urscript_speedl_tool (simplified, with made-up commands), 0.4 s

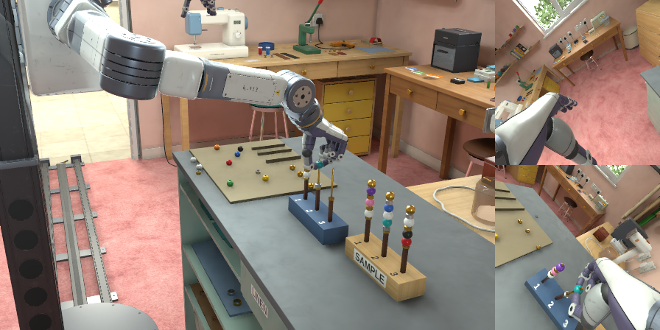R 160 453 1107, 0 100 0, 79 0 61, 5, tips 17 32 107, 18 59 107, 7 45 65, -10 42 57, -22 41 52. L -164 206 1893, 0 100 0, -79 0 -61, 96, tips 15 12 123, 21 -106 124, 4 -106 125, -13 -107 122, -28 -104 102. Base. Camera 591, 0 37 93, 100 0 0

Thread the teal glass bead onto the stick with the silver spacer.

right: speedl(in_tool([0.000, 0.000, 0.024, 0.00, 0.00, 0.00]), a=5)
right: rq_move(255)
right: set_thumb([0.000, 0.000, 0.000])
right: set_index([0.000, 0.000, 0.000])
right: set_middle([0.000, 0.000, 0.000])
right: set_ring([0.000, 0.000, 0.000])
right: set_little([0.000, 0.000, 0.000])
left: speedl(in_tool([0.000, 0.000, 0.000, 0.00, 0.00, 0.00]), a=5)
left: rq_move(0)
left: set_thumb([0.000, 0.000, 0.000])
left: set_index([0.000, 0.000, 0.000])
left: set_middle([0.000, 0.000, 0.000])
left: set_ring([0.000, 0.000, 0.000])
left: set_little([0.000, 0.000, 0.000])
set_base([0.000, 0.000, 0.000])
